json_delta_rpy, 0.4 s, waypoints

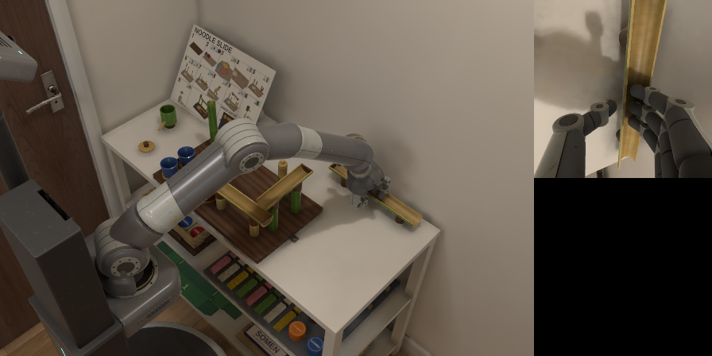R 795 -208 53, 41 0 -91, 91 0 41, 19, tips 0 -23 175, 30 20 178, 0 20 178, -30 21 178. Base. Camera -287 -853 1371, 49 50 -71, 71 -70 0

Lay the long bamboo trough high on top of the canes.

{"arm": {"position": {"x": -0.5, "y": 0.4, "z": 0.1}, "grip": 0.07, "thumb": {"thumb_x": 0.0, "thumb_y": 3.5, "thumb_z": 0.0}, "index": {"index_x": 0.0, "index_y": -4.5, "index_z": 0.0}, "middle": {"middle_x": 0.0, "middle_y": -4.0, "middle_z": 0.0}, "ring": {"ring_x": 0.0, "ring_y": -4.5, "ring_z": 0.0}}, "base": {"forward": 0.1, "left": 0.0, "turn_left": 0.0}}
